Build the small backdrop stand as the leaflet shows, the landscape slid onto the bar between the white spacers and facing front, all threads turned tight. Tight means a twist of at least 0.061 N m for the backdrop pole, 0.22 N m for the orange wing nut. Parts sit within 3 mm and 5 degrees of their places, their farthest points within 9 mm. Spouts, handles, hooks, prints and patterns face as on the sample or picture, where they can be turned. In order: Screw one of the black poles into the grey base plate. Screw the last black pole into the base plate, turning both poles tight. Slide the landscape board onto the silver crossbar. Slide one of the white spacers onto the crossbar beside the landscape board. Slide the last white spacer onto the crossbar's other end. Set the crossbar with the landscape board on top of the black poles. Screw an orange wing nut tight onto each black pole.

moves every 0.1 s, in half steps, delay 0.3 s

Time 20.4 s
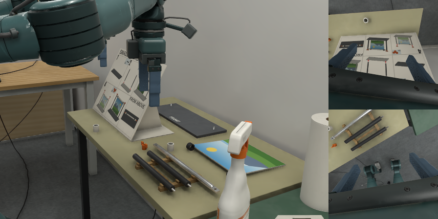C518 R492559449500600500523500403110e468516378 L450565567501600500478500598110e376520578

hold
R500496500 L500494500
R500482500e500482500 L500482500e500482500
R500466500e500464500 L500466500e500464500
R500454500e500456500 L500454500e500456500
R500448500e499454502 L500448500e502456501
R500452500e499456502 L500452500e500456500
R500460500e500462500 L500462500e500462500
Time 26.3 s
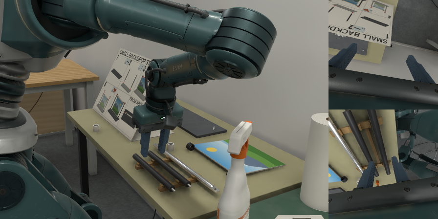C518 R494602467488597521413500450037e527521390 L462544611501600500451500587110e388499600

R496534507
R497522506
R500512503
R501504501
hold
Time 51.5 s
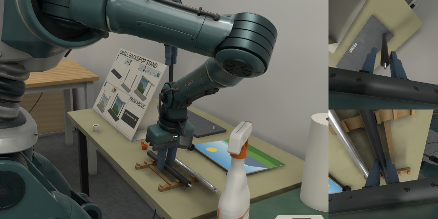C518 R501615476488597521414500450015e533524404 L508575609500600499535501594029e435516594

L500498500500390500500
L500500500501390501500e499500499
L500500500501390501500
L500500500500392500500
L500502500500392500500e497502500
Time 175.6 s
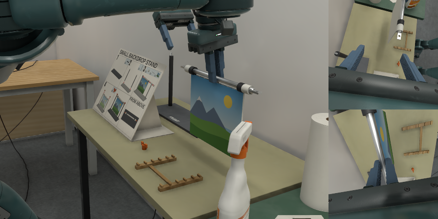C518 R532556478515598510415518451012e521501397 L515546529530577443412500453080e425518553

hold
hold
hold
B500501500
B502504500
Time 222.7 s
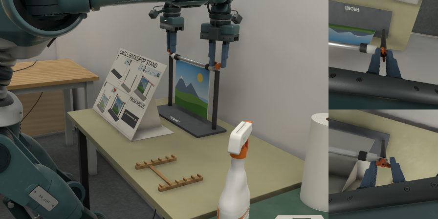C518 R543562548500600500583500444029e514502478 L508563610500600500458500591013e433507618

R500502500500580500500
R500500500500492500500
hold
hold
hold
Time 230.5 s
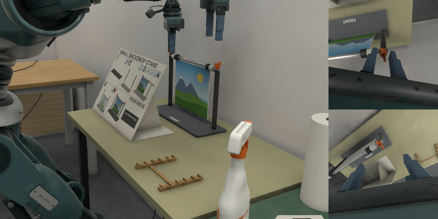C518 R538539545500600500519500402085e513490474 L508563610500600500489500599032e433508618

L499476499500500500540
L494432497500500500540
L487404493500500500540
L476398487500500500534
L476424487
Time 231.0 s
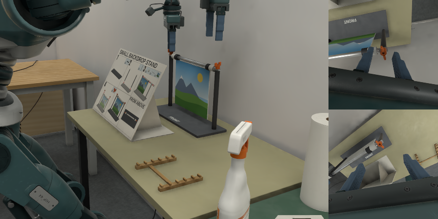C518 R538539545500600500519500402085e513490474 L507556610500600500489500599051e432505619

L487466493
hold
hold
hold
hold
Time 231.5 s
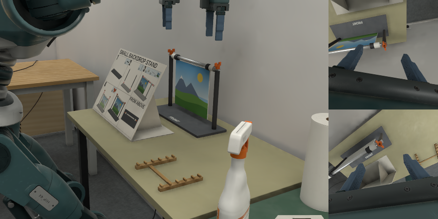C518 R538539545500600500519500402085e513490474 L503540607500600500489500599085e430497620

hold
hold
hold
hold
hold
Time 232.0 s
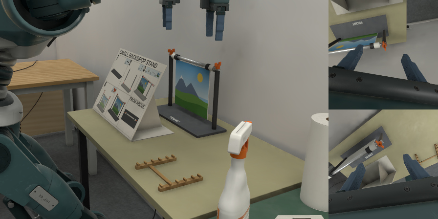C518 R538539545500600500519500402085e513490474 L503540607500600500489500599085e430497620

hold
hold
hold
hold
hold
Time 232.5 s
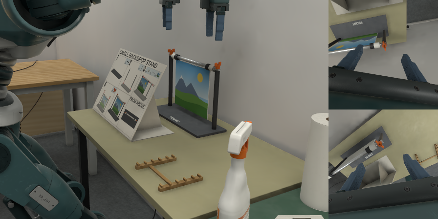C518 R538539545500600500519500402085e513490474 L503540607500600500489500599085e430497620

done
